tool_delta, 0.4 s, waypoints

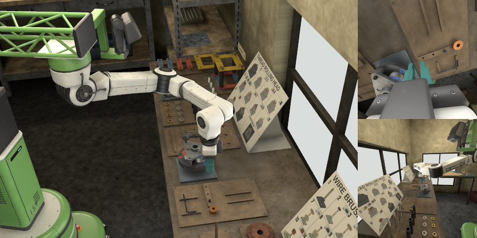R 63 1056 1161, 0 100 1, -8 1 -100, 18. Base. Camera 1962, -3 58 81, 100 5 0

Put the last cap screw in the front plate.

R500554526500500465500 B500500500
